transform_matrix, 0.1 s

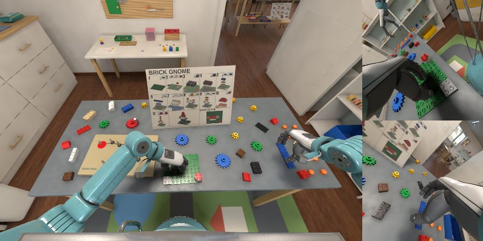R 387 -394 136, 1 0 -100, 99 -14 1, 59, tips 15 10 124, 24 84 126, 6 83 125. L 355 28 39, 1 -1 -100, -6 100 -1, 38, tips 15 -20 125, 25 -73 126, 7 -73 126. Base. Head 0 52. Camera 138 0 633, 62 0 -78, 0 -100 0
right matrix: 0.136 0.991 0.006 0.387 0.991 -0.136 -0.005 -0.394 -0.004 0.006 -1.000 0.136; gripper: 0.059; thumb: 0.015 0.010 0.124; index: 0.024 0.084 0.126; middle: 0.006 0.083 0.125
left matrix: -0.998 -0.062 0.008 0.355 -0.062 0.998 -0.007 0.028 -0.008 -0.008 -1.000 0.039; gripper: 0.038; thumb: 0.015 -0.020 0.125; index: 0.025 -0.073 0.126; middle: 0.007 -0.073 0.126
base: 0.000 0.000 0.000
head: 0.000 0.901

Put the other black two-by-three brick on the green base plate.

right matrix: 0.076 0.997 0.006 0.379 0.997 -0.076 -0.004 -0.370 -0.004 0.006 -1.000 0.106; gripper: 0.051; thumb: 0.015 0.017 0.124; index: 0.024 0.082 0.126; middle: 0.006 0.079 0.125
left matrix: -0.992 -0.122 0.009 0.358 -0.122 0.992 -0.007 0.053 -0.008 -0.008 -1.000 0.068; gripper: 0.039; thumb: 0.016 -0.019 0.125; index: 0.024 -0.073 0.126
